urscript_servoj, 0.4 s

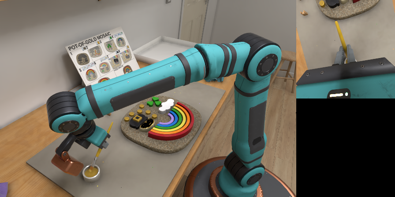R joints -68 11 92 -17 99 -37, 350 557 112, 13 -44 -89, -96 -27 0, 10. Camera -124 783 645, 61 -55 -57, -65 -76 2
servoj([-1.1928, 0.1929, 1.6080, -0.2907, 1.7227, -0.6402])
rq_move(232)

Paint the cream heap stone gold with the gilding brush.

servoj([-1.0887, 0.0332, 1.7403, -0.2745, 1.6666, -0.7370])
rq_move(240)
